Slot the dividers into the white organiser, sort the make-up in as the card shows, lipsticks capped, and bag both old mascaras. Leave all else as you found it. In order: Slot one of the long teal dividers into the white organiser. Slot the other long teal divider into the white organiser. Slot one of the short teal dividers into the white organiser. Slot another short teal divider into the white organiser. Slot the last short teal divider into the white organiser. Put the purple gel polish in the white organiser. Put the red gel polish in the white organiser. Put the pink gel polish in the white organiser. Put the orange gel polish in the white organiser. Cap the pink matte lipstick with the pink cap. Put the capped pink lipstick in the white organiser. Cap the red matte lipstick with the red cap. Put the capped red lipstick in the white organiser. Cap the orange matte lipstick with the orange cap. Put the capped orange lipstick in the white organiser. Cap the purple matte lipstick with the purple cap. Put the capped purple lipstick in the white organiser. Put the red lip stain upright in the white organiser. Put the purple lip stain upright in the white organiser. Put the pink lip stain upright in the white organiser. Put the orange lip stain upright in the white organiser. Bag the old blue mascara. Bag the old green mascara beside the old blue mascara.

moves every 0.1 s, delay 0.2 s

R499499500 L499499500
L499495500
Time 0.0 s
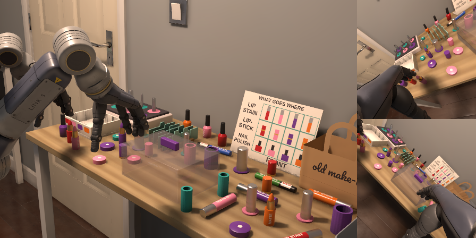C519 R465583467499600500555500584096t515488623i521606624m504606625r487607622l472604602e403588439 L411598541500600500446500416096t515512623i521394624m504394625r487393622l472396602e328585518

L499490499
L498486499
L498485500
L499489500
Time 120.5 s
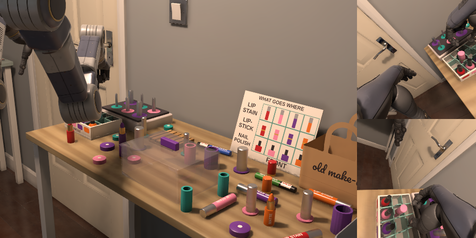C519 R431594601497600502494498600029t515525624i524569626m506569626r490541566l478539560e440578505 L374583624500600500431500428096t515512623i521394624m504394625r487393622l472396602e358587556

R546492471499506499500
R546494471499506499500
R546496471500507500500
R546497471500507500500
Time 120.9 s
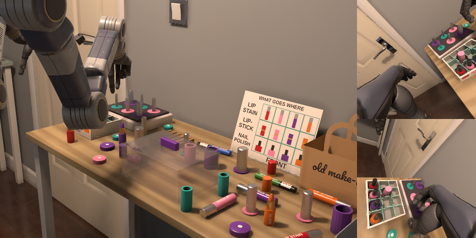C519 R454589588498600501505499600033t515523624i524571626m506571626r490541566l478539560e444580498 L374583624500600500430500428096t515512623i521394624m504394625r487393622l472396602e358587556

R546498471499506499500
R546499471499506499500
R546500471500507500500
R546500471500507500500
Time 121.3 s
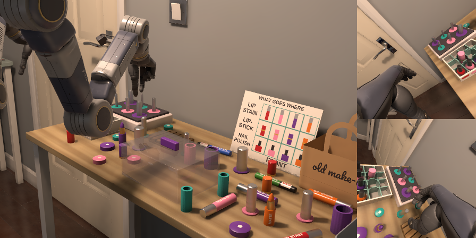C519 R472588577498600501513499599033t515523624i524571626m506571626r490541566l478539560e447582493 L374583624500600500431500428096t515512623i521394624m504394625r487393622l472396602e358587556

R546499471499507499500
R546499471499506499500
R546500471500506500500
R546499471500507500500
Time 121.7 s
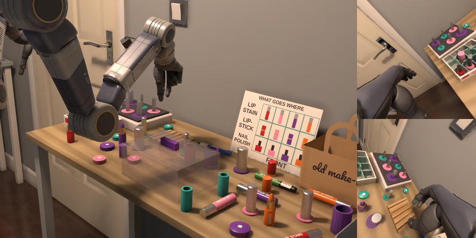C519 R492588565499600501524499597033t515523624i524571626m506571626r490541566l478539560e451581490 L374583624500600500431500428096t515512623i521394624m504394625r487393622l472396602e358587556

R546499471500507499500
R546500471500506499500
R546500471499507499500
R546500471499507500500
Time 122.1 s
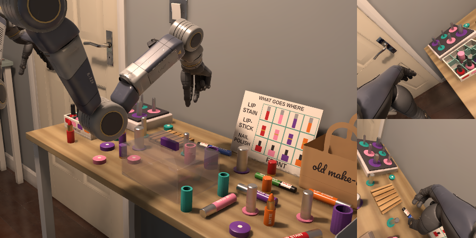C519 R513588552499600501533499594033t515523624i524571626m506571626r490541566l478539560e457579489 L374583624500600500431500428096t515512623i521394624m504394625r487393622l472396602e358587556

R545501471500507500500
R545503471500507499500
R545505471500506499500
R545506472500506499500
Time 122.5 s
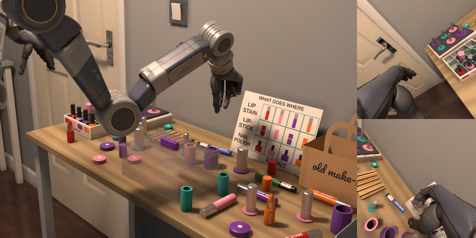C519 R534589540499600501543500590033t515523624i524571626m506571626r490541566l478539560e466575488 L374583624500600500431500428096t515512623i521394624m504394625r487393622l472396602e358587556

R544510472500507499500
R543514473499507499500
R537522477499505499500
R527533483500504499500
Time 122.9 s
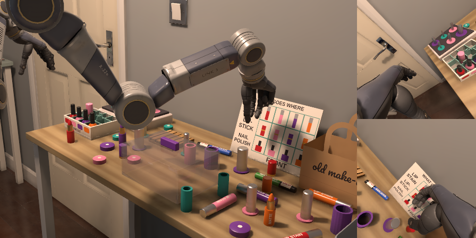C519 R554593528499600501552500586033t515523624i524571626m506571626r490541566l478539560e476568485 L374583624500600500431500428096t515512623i521394624m504394625r487393622l472396602e358587556

R516536489
R506529496500501499500
R500518500
R497508500
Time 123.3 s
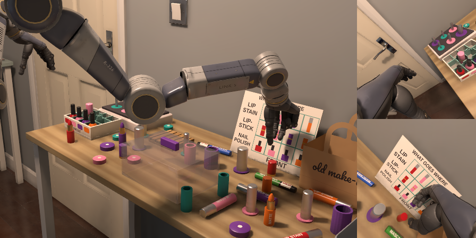C519 R565607521499600500556500583033t515523624i524571626m506571626r490541566l478539560e479566483 L374583624500600500431500428096t515512623i521394624m504394625r487393622l472396602e358587556

hold
hold
R499499500
R499506499
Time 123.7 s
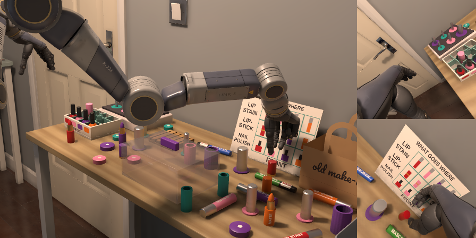C519 R565610521500600500556500583033t515523624i524571626m506571626r490541566l478539560e478567483 L374583624500600500431500428096t515512623i521394624m504394625r487393622l472396602e358587556

R499517498
R498524497
R499523498
R499516499t500506500i500494500m500494500
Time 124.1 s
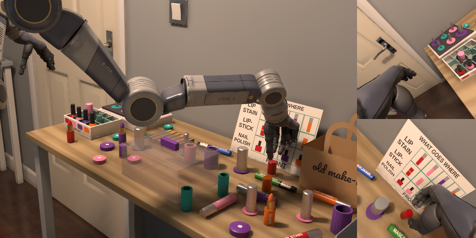C519 R564617521500600500556500583033t515523624i524571626m506571626r490541566l478539560e478568483 L374583624500600500431500428096t515512623i521394624m504394625r487393622l472396602e358587556

R499507500
Rt500506500i500494500m500494500
Rt500505500i500494500m500494500
Rt500504500
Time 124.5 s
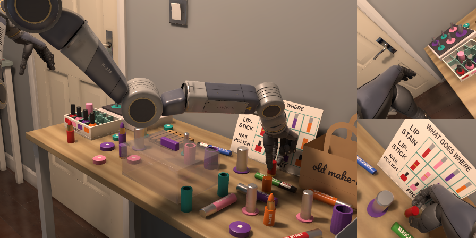C519 R565621521500600500556500583022t515528624i524565626m506565626r490541566l478539560e477568482 L374583624500600500431500428096t515512623i521394624m504394625r487393622l472396602e358587556

Rt501500500i500498500m500499500
R499495499t501505498i499497498m500498498r500500499l501500499
R499488499t501511497i499495498m500496498r500500497l501500497
R500482499t501514496i499494498m500495497
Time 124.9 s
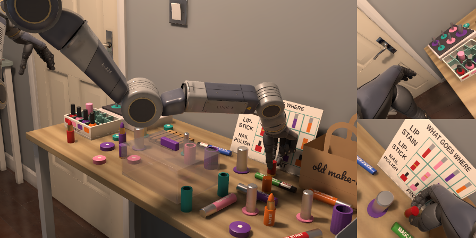C519 R564620521500600500556500583018t515529624i524563625m506562625r490541566l479539559e477568482 L374583624500600500431500428096t515512623i521394624m504394625r487393622l472396602e358587556

R499479500r500500497
R499482500i499493498m500494498r500500497l501501497
R499491500
Rr500500497
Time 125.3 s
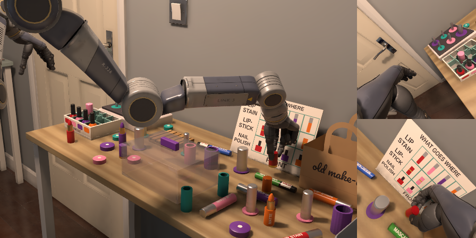C519 R565613521500600500556500583016t515531624i524563625m506562625r490541563l479539556e478567483 L374583624500600500431500428096t515512623i521394624m504394625r487393622l472396602e358587556

R499499499r500500497l500500498
hold
R498493500r500501497l500500498
R496484501
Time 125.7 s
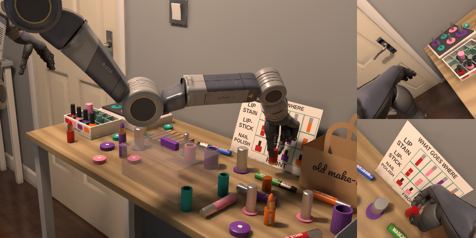C519 R565613521500600500556500583016t515531624i524563625m506561625r490540559l479540553e478567483 L374583624500600500431500428096t515512623i521394624m504394625r487393622l472396602e358587556

R489474503
R478466507500499500500r500501498l500501499
R467465511500497500500
R458471514500497500500
